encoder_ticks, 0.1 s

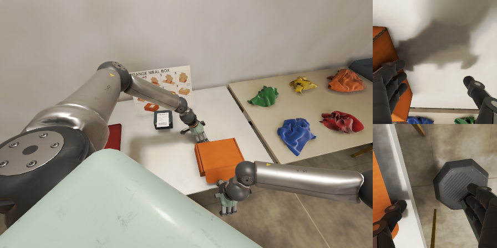R joints 73 15 -120 112 -61 -31 -37, 314 -41 33, 4 4 -100, -75 -66 -6, 103, tips 0 -59 146, 23 61 146, 0 62 146, -23 61 146. L joints 78 44 -121 89 -25 -6 -7, 574 202 44, 28 -32 -90, 76 65 1, 98, tips 0 59 145, 23 -57 147, 0 -56 147, -23 -56 147. Torso joints 844. Base. Head 32 53. Camera 119 40 783, 51 32 -80, 52 -85 0
2874,2214,680,3321,1355,1697,1625,103,0,-59,146,23,61,146,0,62,146,-23,61,146,2938,2543,666,3064,1765,1977,1965,98,0,59,145,23,-57,147,0,-56,147,-23,-56,147,844,0,0,2048,2407,2647

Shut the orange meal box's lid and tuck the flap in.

2896,2201,705,3321,1330,1725,1644,110,0,-66,144,23,62,146,0,62,146,-23,62,146,2938,2543,666,3066,1765,1975,1965,100,0,60,145,23,-58,146,0,-58,146,-23,-59,146,844,0,0,2048,2407,2647
